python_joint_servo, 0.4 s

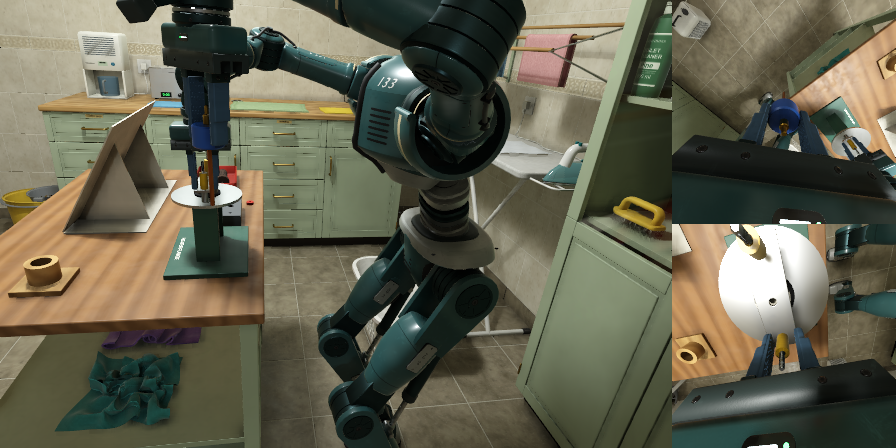R joints 107 9 -106 82 -71 80 -23, 472 8 186, 0 -1 -100, -100 -2 0, 29. L joints 136 58 -112 97 115 -104 76, 421 318 356, 1 0 -100, 62 -79 0, 39. Torso joints 380. Base. Camera 353 859 469, -17 -90 -40, -99 16 6
right.servo_j([1.869, 0.161, -1.850, 1.429, -1.241, 1.401, -0.398])
right.gripper.move(0.029)
left.servo_j([2.367, 1.008, -1.946, 1.697, 2.007, -1.824, 1.331])
left.gripper.move(0.039)
torso.move(0.380)
base.move(0.000, 0.000, 0.000)

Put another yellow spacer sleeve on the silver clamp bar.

right.servo_j([1.915, 0.166, -1.811, 1.405, -1.200, 1.466, -0.424])
right.gripper.move(0.067)
left.servo_j([2.347, 0.898, -1.906, 1.675, 2.059, -1.805, 1.418])
left.gripper.move(0.000)
